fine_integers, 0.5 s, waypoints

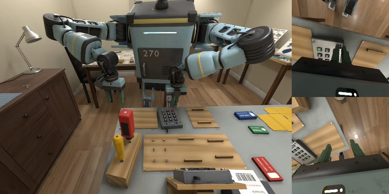R 368 -201 134, 0 1 -100, -7 -100 -1, 60. L 241 105 50, 1 0 -100, -17 99 0, 8. Base. Camera 901 62 510, -83 -16 -53, -17 98 -3
36831,-20053,13409,-31285,1083,-13,5965,24075,10476,5029,-2674,31238,-41,832,0,0,0

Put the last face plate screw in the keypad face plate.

36811,-20046,13416,-31285,1082,-20,5965,24210,10525,4313,-2649,31241,-38,733,1,1,0
